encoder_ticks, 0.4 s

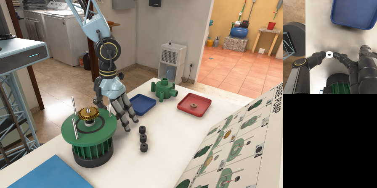R joints 9 39 22 122 -32 26 45, 589 86 27, -2 0 -100, 99 -13 -2, 20, tips 0 -24 175, 30 103 173, 0 19 176, -30 102 173. Torso joints 565. Base. Camera 896 -412 467, -29 81 -51, 94 35 3
2154,2494,2298,3433,1685,2346,2564,20,0,-24,175,30,103,173,0,19,176,-30,102,173,565,0,0,2048

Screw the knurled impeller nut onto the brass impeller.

2200,2447,2349,3435,1708,2398,2489,5,0,-18,173,30,108,170,0,10,173,-30,94,176,565,0,0,2048
